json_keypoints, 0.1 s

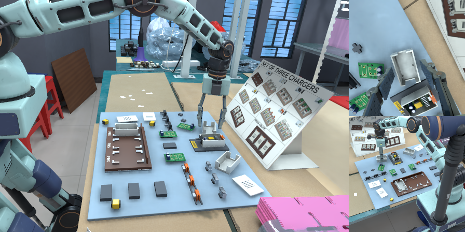R 669 147 52, 0 0 -100, 95 -32 0, 64. Base. Camera 290 -722 489, 24 88 -41, 97 -23 8
{"arm": {"points": [669.3, 147.1, 171.7, 629.4, 160.4, 51.7, 709.5, 133.7, 51.8]}, "base": [0.0, 0.0, 0.000]}

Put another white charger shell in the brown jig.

{"arm": {"points": [669.1, 147.9, 165.5, 629.3, 161.2, 45.4, 709.3, 134.5, 45.6]}, "base": [-0.1, -0.1, 0.000]}
